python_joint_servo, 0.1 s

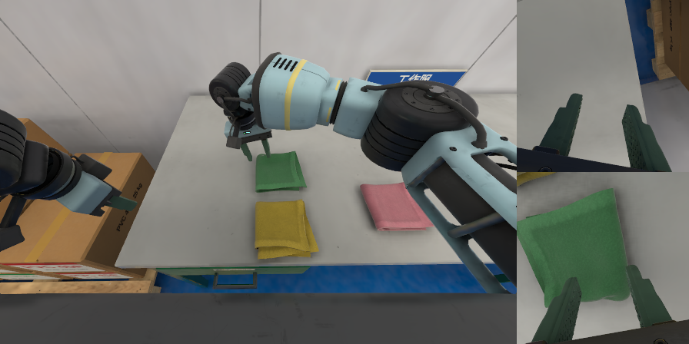R joints 122 -2 -96 62 -92 100 -116, 561 -1 888, 0 -27 -96, -1 96 -27, 45. L joints 129 74 -90 143 85 -88 40, 381 286 945, 26 0 -96, 47 87 13, 41. Torso joints 371. Base. Head 0 52. Camera 202 0 1266, 61 0 -79, 0 -100 0
right.servo_j([2.122, -0.039, -1.675, 1.090, -1.609, 1.737, -2.029])
right.gripper.move(0.045)
left.servo_j([2.250, 1.284, -1.564, 2.494, 1.477, -1.538, 0.705])
left.gripper.move(0.041)
torso.move(0.371)
base.move(0.000, 0.000, 0.000)
head.move(0.000, 0.908)

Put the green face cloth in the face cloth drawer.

right.servo_j([2.120, -0.039, -1.676, 1.091, -1.610, 1.734, -2.027])
left.servo_j([2.250, 1.283, -1.565, 2.494, 1.477, -1.539, 0.706])
